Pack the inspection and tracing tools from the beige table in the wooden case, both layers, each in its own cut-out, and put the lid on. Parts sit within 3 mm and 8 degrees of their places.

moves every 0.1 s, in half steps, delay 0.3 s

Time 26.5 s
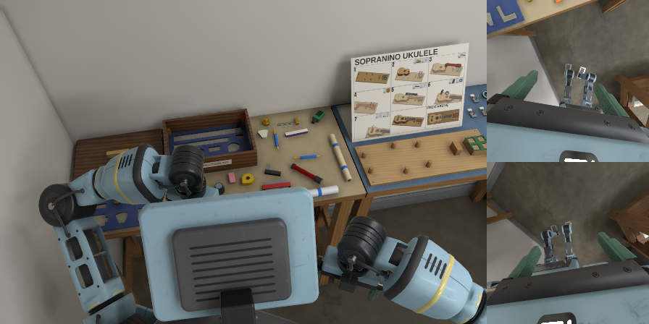C552 R545734339500600501594500467110e605695292 L463735384501600499594499466110e390708381

hold
B501499501
B504496502
B507493504
B511490506
B515486508
B519482510
B522479512
B525477513
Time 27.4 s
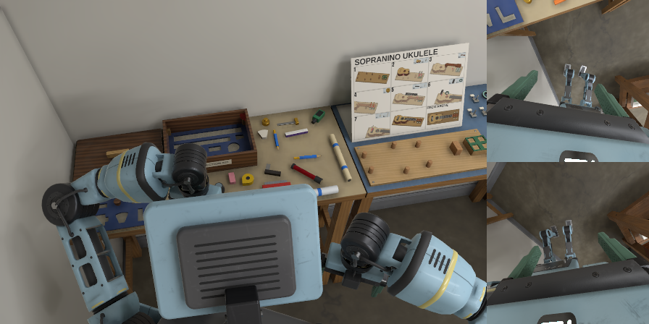C552 R548734342500600501595500469110e611695298 L465735386501600500595499468110e394708382

B527475515
B530472517
B533469518
B535467519
B536466520
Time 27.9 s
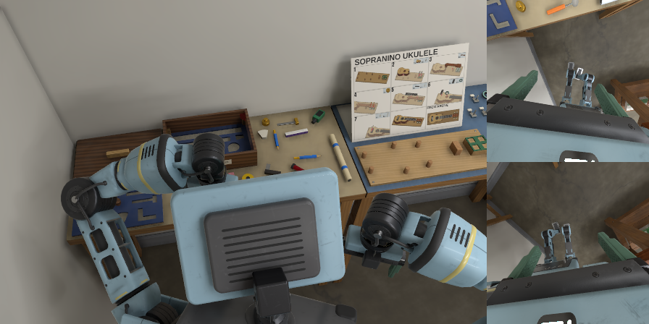C552 R561734354500600501596500473110e627695314 L476735394501600500596499473110e406708387

B538465520
B539464521
B541463522
B541463522
B541463522
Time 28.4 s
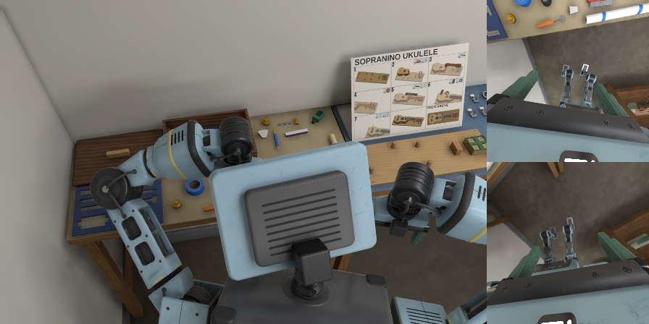C552 R579734373500600501598500481110e648695339 L491735407501600500598499480110e422708394

B540463522
B540463522
B538464521
B537466520
B536467519
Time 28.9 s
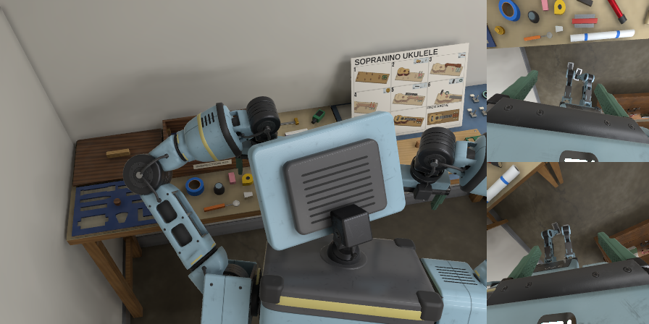C552 R597734397500600501599500489110e668695368 L507735423501600500599499488110e439708404

B534469518
B531471517
B529473516
B526475514
B523478512
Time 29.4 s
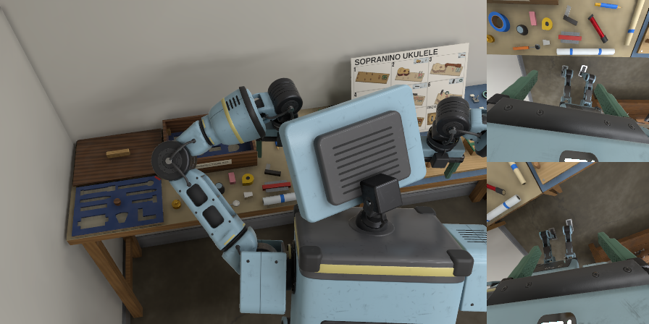C552 R611734419500600501600500497110e684695395 L520735438501600500600499496110e452708414

B519482511
B516485509
B513488507
B510491505
B505495503
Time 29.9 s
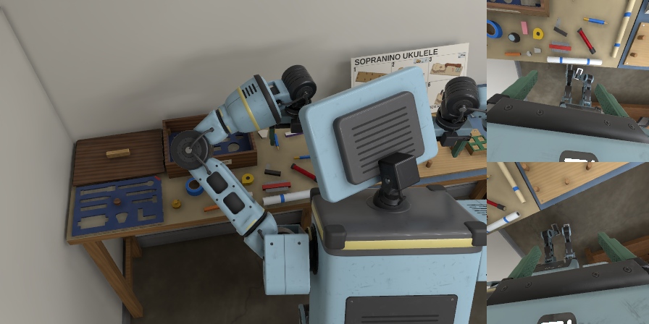C552 R620734433499600500600501502110e693695412 L528735448501600500600499501110e461708420

hold
hold
hold
hold
hold
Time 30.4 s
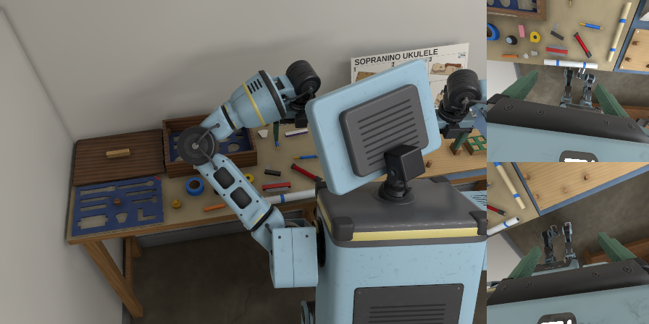C552 R622734437499600501600500503110e695695415 L529735451501600500600499502110e463708422

hold
hold
L494506500500500500460
L485514500500500500460
L468528500500498500460
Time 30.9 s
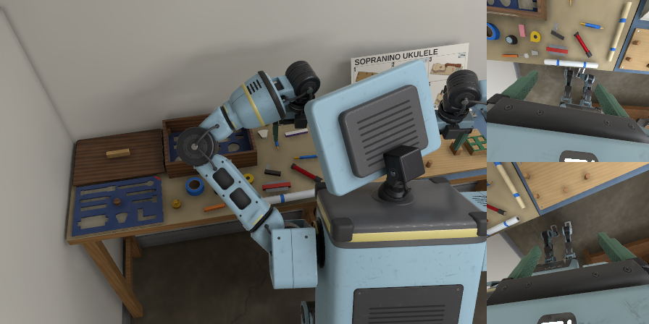C552 R622734437500600501600500503110e695695415 L529735450501600500600499502110e463708422

L451544501500496500460
L432562503500496500471
L420574505500496500500e442558455
L414580506500494500500e442560444
L412580502500494500500e446562438
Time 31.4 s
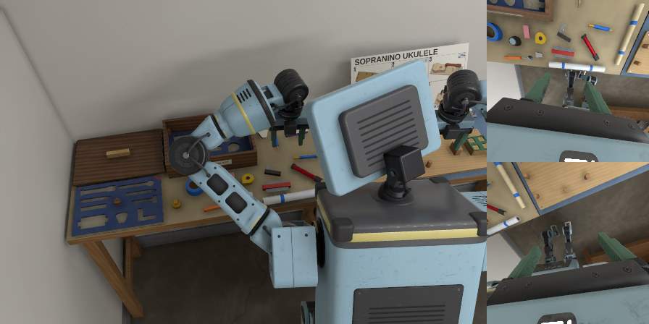C552 R622734437499600501600501503110e695695415 L518745451501600500600499504052e454717417

L412580502500494500500e454560437
L413580504501494502500
L413582504501496502500
L415580503500496500500
L419576503500494500500
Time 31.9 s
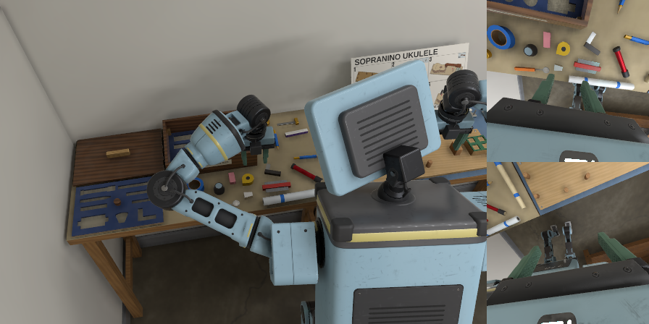C552 R622734437499600501600501503110e695695415 L494768451501600500600499510051e440733400

L425570503501494502500
L442554502
L460540502500498500500
L478526500500498500500
L490516502
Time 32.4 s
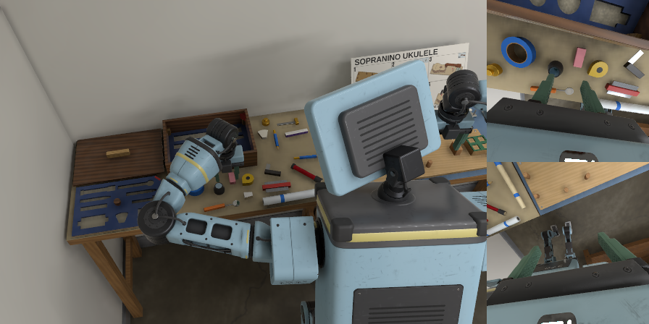C552 R622734437500600501600500503110e695695415 L473787452500600500599500514051e435744385

hold
hold
L500500500
hold
hold
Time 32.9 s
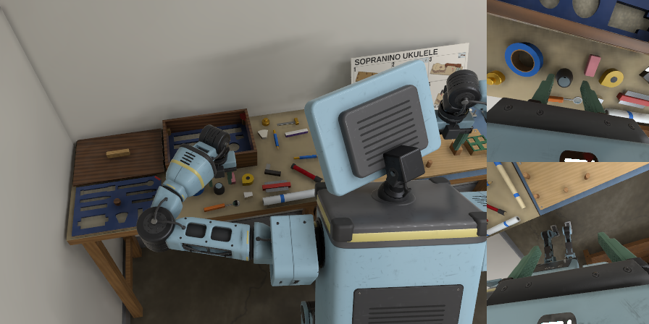C552 R622734437500600501600500503110e695695415 L470792452500600500599500514051e435745383

L495514498
L492526497
L495528498
L497526499
L499518498
L500510500500500500480
hold
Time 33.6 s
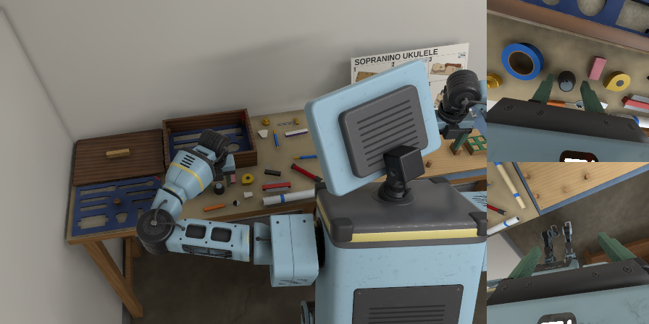C552 R622734437500600501600500503110e695695415 L469797451500600500599500514051e435746382

hold
L500500500
L500498500
L500490500
L501474502
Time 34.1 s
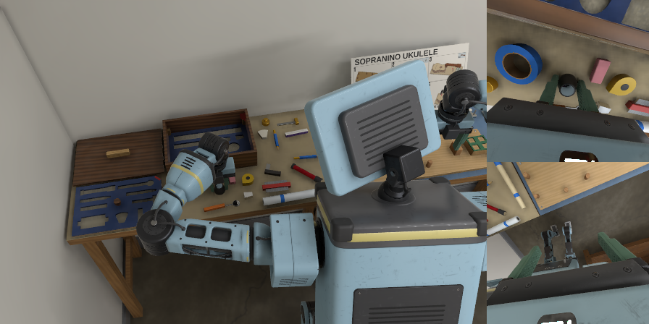C552 R622734437500600501600500503110e695695415 L468799451500600500599500514036e435746382

L499450509500496500500
L496430521500488500500
Re500500500 L494420548500476500500e510470550
L494420574498464501500
L493438592498456501500
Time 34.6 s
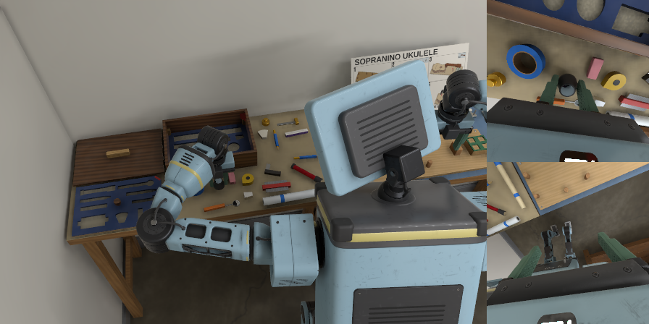C552 R622734437500600501600500503110e695695415 L468788454500600500598500519036e435744385

L493470596500456500500
L492510586503460501500
L493546566503468501500
L494570542501480502500
L496576521501490502500e504512509
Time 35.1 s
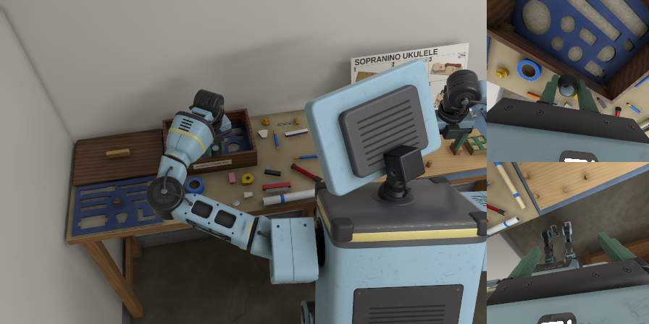C552 R622734437500600501600500503110e695695415 L466777477500600499584500554036e441736405

L497560508
L501536502502500499500
L502522499
L500512500
L500506500
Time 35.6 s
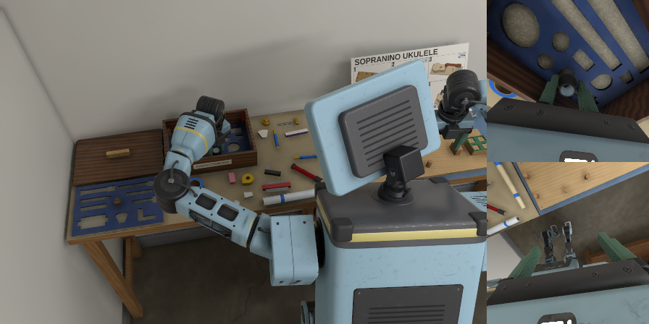C552 R622734437500600501600500503110e695695415 L465793483500600500579500562036e443739409

hold
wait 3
L497502499
L496502500
L494502500
L496502500
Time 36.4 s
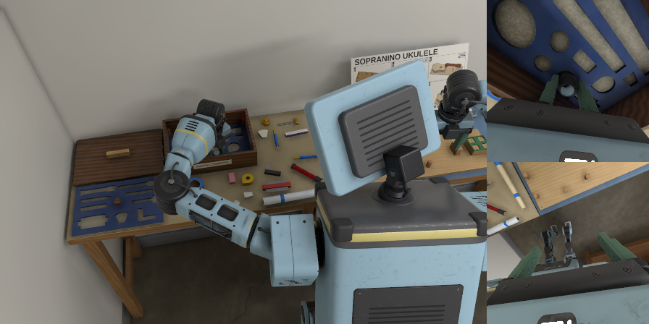C552 R622734437500600501600500503110e695695415 L465794483500600500579500562036e443740409

L497504499
L499508498
L500510500
L500508500
L500506500
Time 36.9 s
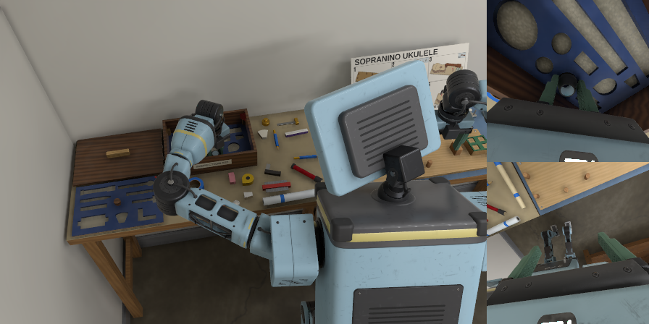C552 R622734437500600501600500503110e695695415 L464795483500600500579500562036e442740408

L500504500
L500504500
hold
L500504500500500500510
L500504500500500500504
hold
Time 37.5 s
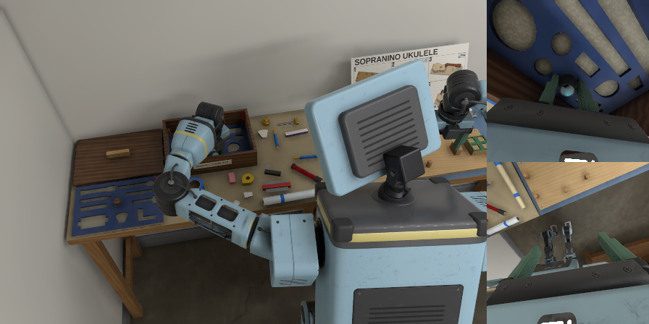C552 R622734437500600501600500503110e695695415 L464797483499600500579500562036e442741408

hold
hold
L500500500
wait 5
L500490500
L500476500
L500452500
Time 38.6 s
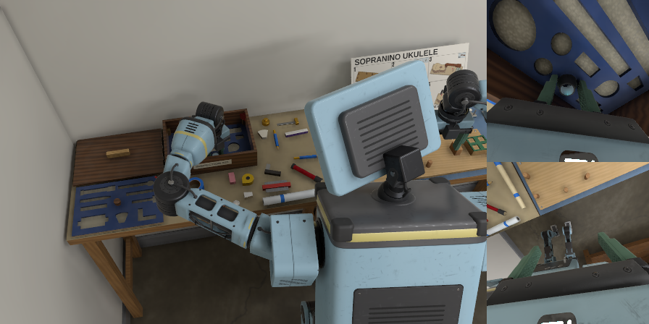C552 R622734437500600501600500503110e695695415 L464797483499600500579500562040e442741408

L502432499
L514426492500494500500
L532434482500486500500
L556456468500476500500
L578482454500466500500e500486494
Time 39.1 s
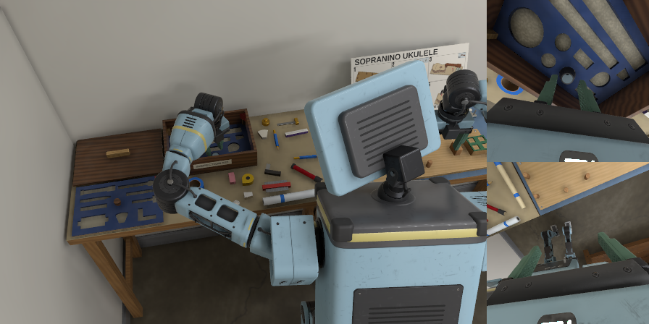C552 R622734437500600501600500503110e695695415 L465783482500600500577500563040e443737408

L592498446500460500500
L600506443499458498500
L600510443499456498500
L602512442497456499500
L602512442497456499500e515484526
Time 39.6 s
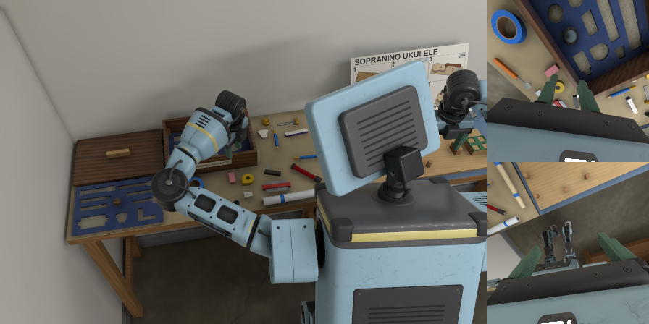C552 R622734437500600501600500503110e695695415 L487777470499600501554500584040e443734407

L603514442499456498500e523480534
L602516442499456498500e528480540
L600522443499458498500e538478549
L595528447499460498500
L584532452499464498500
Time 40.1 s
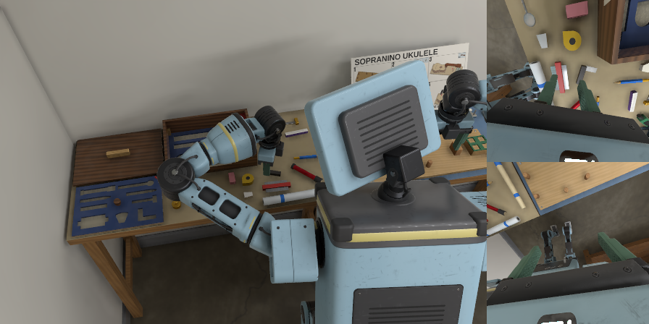C552 R622734437500600501600500503110e695695415 L515781454500600500515500599040e448730416

L563536463499472498500
L540536477499482498500
L520530490499492498500
L507520497
L502510499
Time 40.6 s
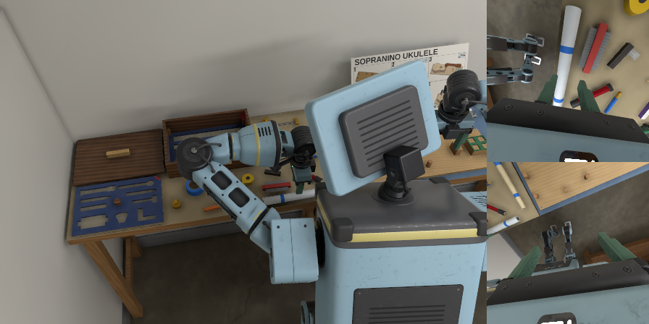C552 R622734437500600501600500503110e695695415 L534789443500600500485500599040e459728429

L500504500500500500500
hold
hold
hold
L501512497
L500524496500498500500
